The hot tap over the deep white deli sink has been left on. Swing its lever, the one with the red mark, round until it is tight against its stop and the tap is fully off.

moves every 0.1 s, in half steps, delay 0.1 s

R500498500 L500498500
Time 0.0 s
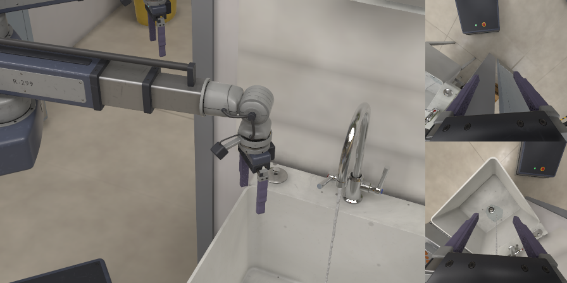C539 R523766530500600500465500594080e499704536 L464766686500600500465500594080e440704678

R500498500500500500460
R508498510502496496460
R520498524502490492460
R536496544506484486460 L498498502
R552494562508476480460
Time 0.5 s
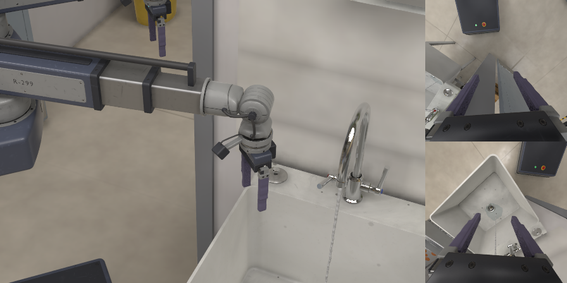C539 R525766531502600501463500593067e499704537 L464766686500600500465500594080e440704678

R562492576510472476460
R562490580510470476460
R560486584510470476460
R558484584510470474500
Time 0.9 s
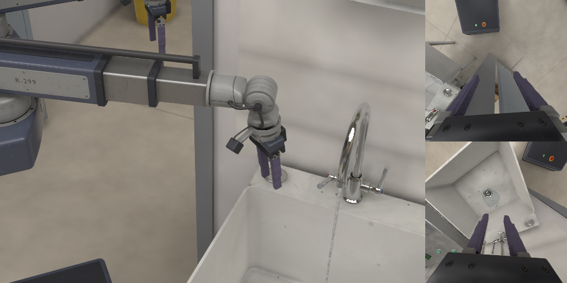C539 R537765545516598508447501585031e502704544 L463766686500600500465500594080e440704678

R556482586510470474500
R554480588512470474500
R550478590512470476500
R546476592512470476500
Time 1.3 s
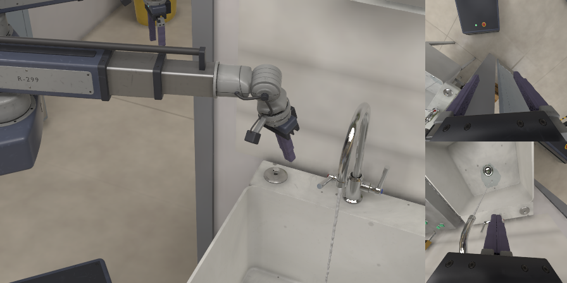C539 R548762561529594519431507572000e505703552 L463766686500600500465500594080e440703678

R542474592510470474500
R540472590510472474500
R532474574510476478500
R522480556508482484500
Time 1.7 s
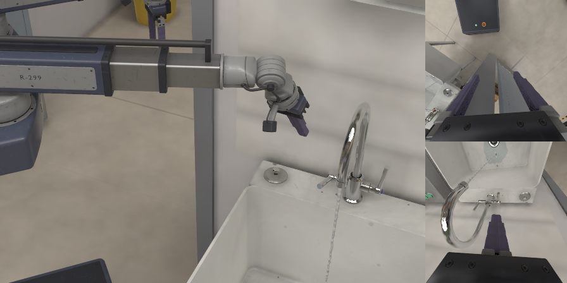C539 R557758579539587532420515558000e508703561 L463766686500600500465500594080e440703678

R512486534504490490500
R504494516502496496500
R500496504
hold
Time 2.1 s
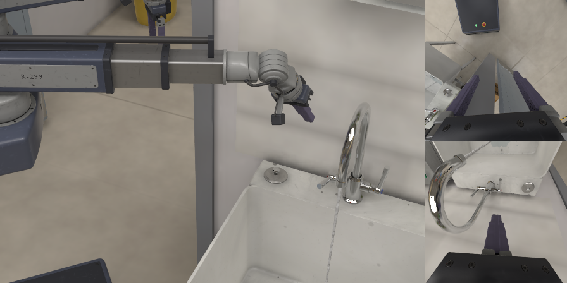C539 R561755587542582538417519552000e509703564 L463766686500600500465500594080e440703678

hold
R498498500
hold
hold
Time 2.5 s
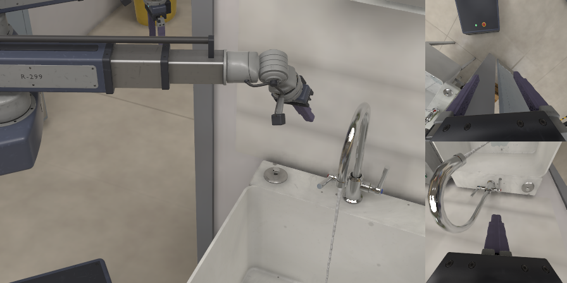C539 R561755587542582538416519552000e509703564 L463766686500600500465500594080e440703678

R498498500
hold
hold
hold
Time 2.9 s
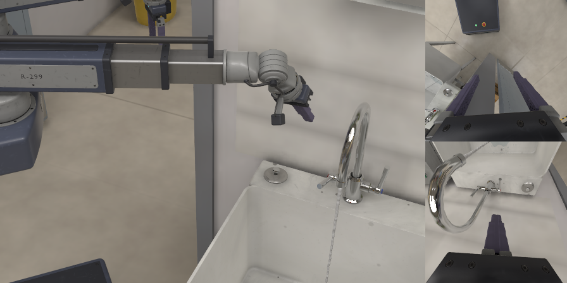C539 R560755587542582538416519552000e509703564 L463766686500600500465500594080e440703678

R498500500 L500502500
R498508500e498510500 L500508500e500510500
R498518502e500520500 L500518500e500520500
R500528502e500530500 L498530500e500530500
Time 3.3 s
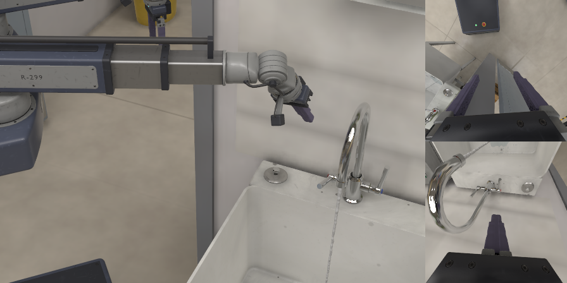C539 R560756587542582538417519552000e509704564 L464767686500600500465500594080e440704678

R500538502e500540500 L498540500e500540500
R500548500e502546500 L500548500e500546500
R498556500e504548502 L500556500e500548500
R498560500e506550504 L500562500e500550500
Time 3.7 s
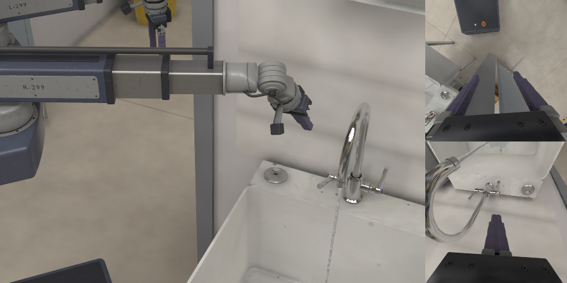C539 R560763587542582538416519552000e509711564 L463774686500600500465500594080e440711678

R500558500e504548502 L498562502e500548500
R500554500e502548500 L498560502e500548500
R500556500e502548500 L498562500e500548500
R498556500e500548500 L500562500e500548500
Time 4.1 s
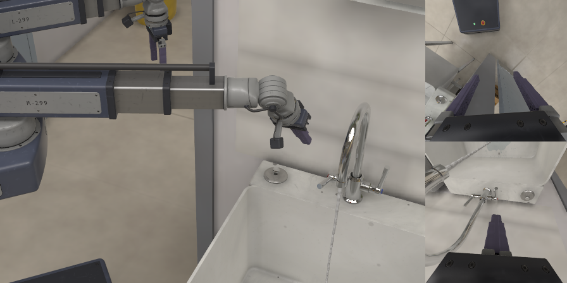C539 R560774587541583537416518551000e510721564 L463784686500600500465500594080e440721678

R498556500e500550500 L500562500e500550500
R498554500e500548500 L500560500e500548500
R500554500e500548500 L498560500e500548500
R500554500e502548500 L498560500e500548500
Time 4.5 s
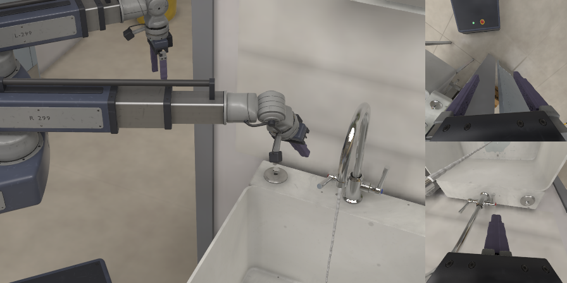C539 R560784587541583537416518551000e509731564 L464794686500600500465500594080e440731678

R500554500e500550500 L500560500e500550500
R498554500e500550500 L500560500e500550500
R498556500e500550500 L500562500e500550500
R500554500e500548500 L498560500e500548500
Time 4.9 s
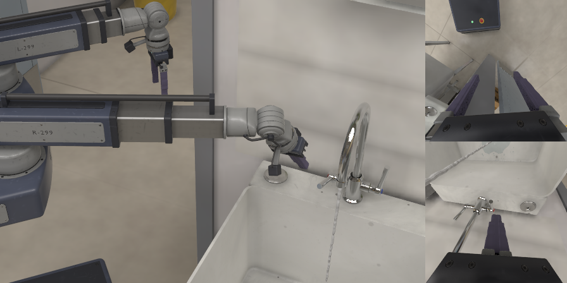C539 R560794587541583537416519551000e509741564 L464804686500600500465500594080e440741678

R500554500e502548500 L500560500e500548500
R500554500e500548500 L500560502e500548500
R498554500e500550500 L500560502e500550500
R498556502e502550500 L498562500e500550500
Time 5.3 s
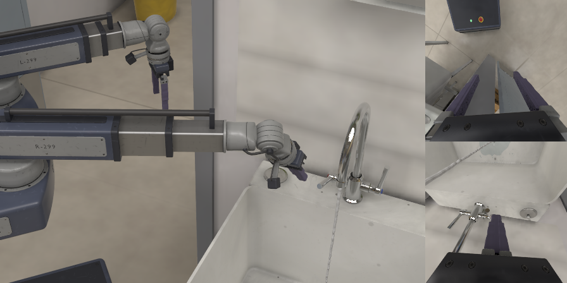C539 R560804587541583537416519551000e509751564 L464814686500600500465500594080e440751678

R500554502e500548500 L498560500e500548500
R500552500e500550500 L500558500e500550500
R500544500e496548496 L500550500e500548500
R498534500e494542494 L500540500e500542500
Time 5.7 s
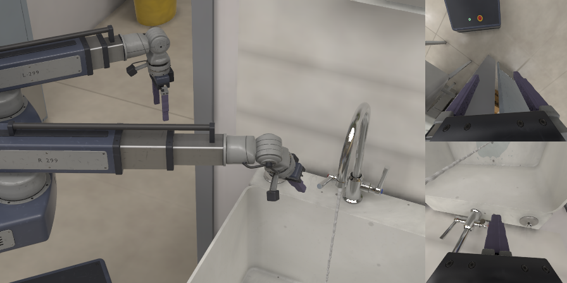C539 R560814587541583537416519551000e509761564 L464824686500600500465500594080e440761678

R498522500e496526498 L498524500e500526500
Re500510498 L498508500e500510500
Le500502500
hold
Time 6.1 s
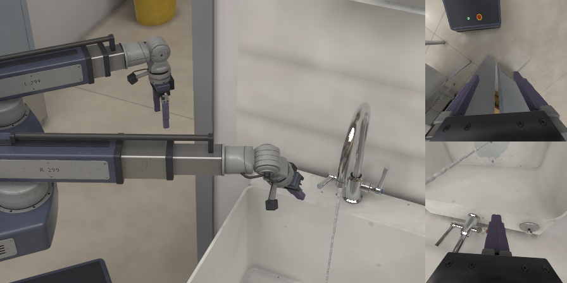C539 R560819587542582538416519552000e509767564 L463830686500600500465500594080e440767678

hold
hold
hold
hold
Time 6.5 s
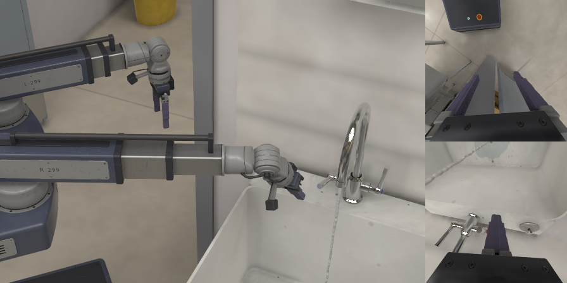C539 R560819587542582538417519552000e509767564 L463830686500600500465500594080e440767678

R520502498498500502500
R538506494494500502500
R552512496490500504500
R548514500488500504500
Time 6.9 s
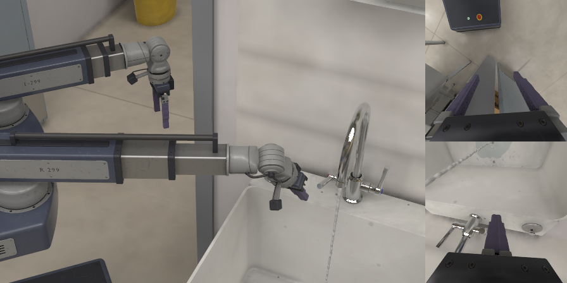C539 R564820586541583537416519551000e513767564 L463830686500600500465500594080e440767678

R540510510488500504500
R530504518494502502500
R518490520508502496500
R510474516520500490500
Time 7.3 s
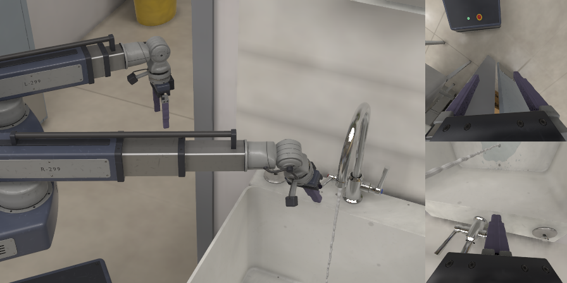C539 R572822587539587531416520550000e522767568 L463830686500600500465500594080e440767678

R506462514530500486500
R506456520532500486500
R510454524532500486500
R510456528528500486500
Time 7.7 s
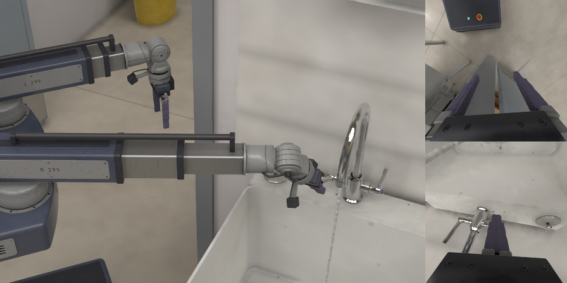C539 R574816591545577544418518554000e520767564 L463830686500600500465500594080e440767678

R510460528522500488500
R510468526518500492500
R510472528514500494500
R512474530514500494500
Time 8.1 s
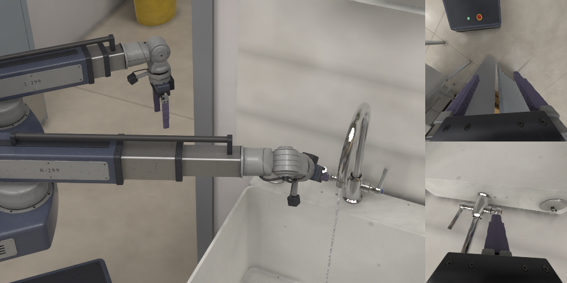C539 R576809595551567555419515556000e519767562 L463830686500600500465500594080e440767678

R512478532510500494500
R512482532508500496500
R512486530506500496500
R510490526
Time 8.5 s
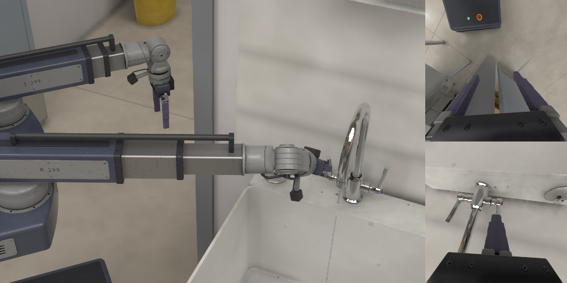C539 R579806601553561559419514557000e521767565 L463830686500600500465500594080e440767678

R508492522
R506494516502500500500
R506496516
L500500502
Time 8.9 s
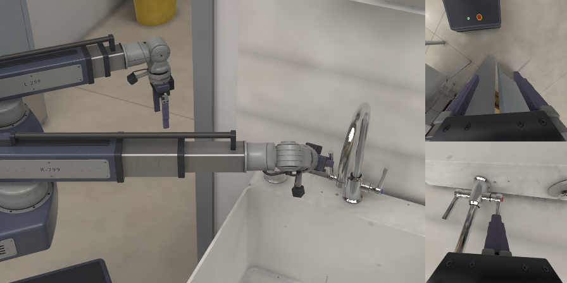C539 R580805604553560560419514558000e522767567 L463830686500600500465500594080e440767678

hold
hold
R498502500498498500540
R486512480494498502540
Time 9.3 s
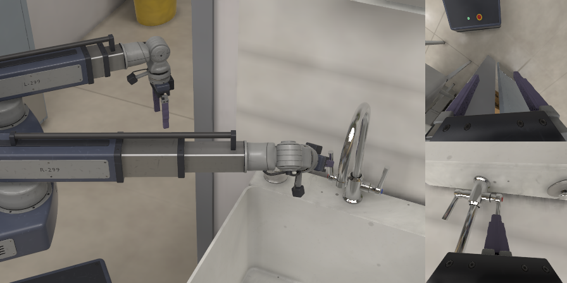C539 R580805604553560560420514558000e522767567 L463830686500600500465500594080e440767678

R468524452486498506540
R450530426482500508540
R438532418480500510540
R430532422480500510540 L498498500
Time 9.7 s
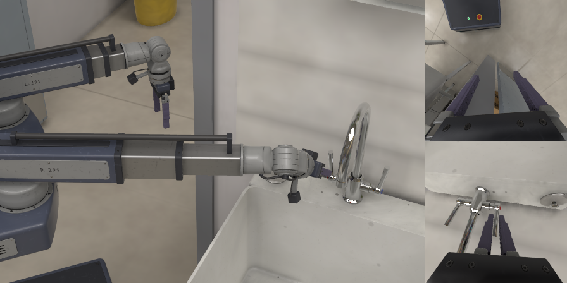C539 R575809596551566556419516556017e518767562 L464830686500600500465500594080e440767678

R428530428480500510540
R428526436480500508540 L500498502
R440520452484500506536
R458512468490500504500
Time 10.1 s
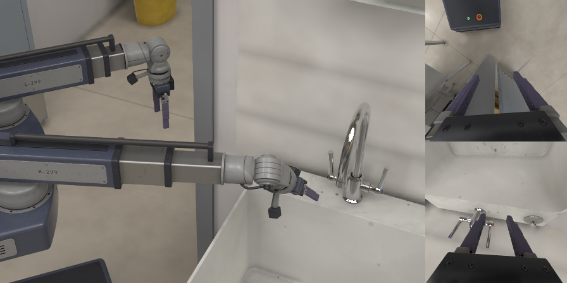C539 R561815582546576546418517554053e507767555 L463830686500600500465500594080e440767678

R478506484
R492502492498500502500
hold
hold
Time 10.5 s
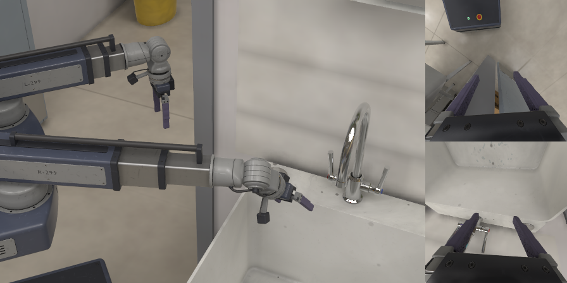C539 R555817578545578543417518553080e502767554 L464830686500600500465500594080e440767678

hold
hold
hold
R500498502
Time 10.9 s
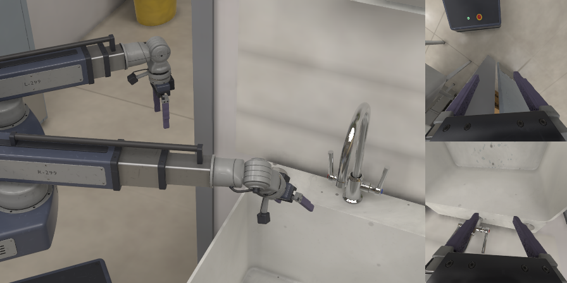C539 R555817577545579543417518553080e503767554 L464830686500600500465500594080e440767678

hold
R500498502
hold
hold
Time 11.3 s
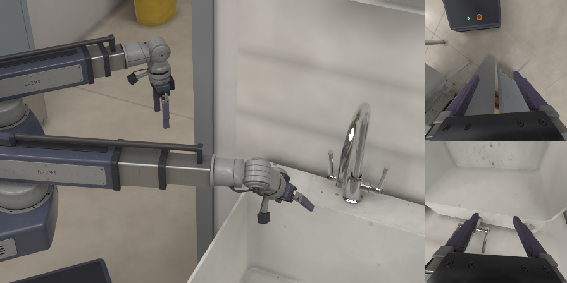C539 R556817578545579543417518553080e503767554 L464830686500600500465500594080e440767678

hold
hold
hold
hold
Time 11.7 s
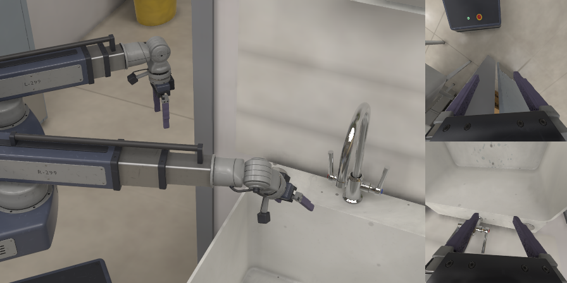C539 R556817578545579543417518553080e503767554 L464830686500600500465500594080e440767678

hold
hold
hold
hold
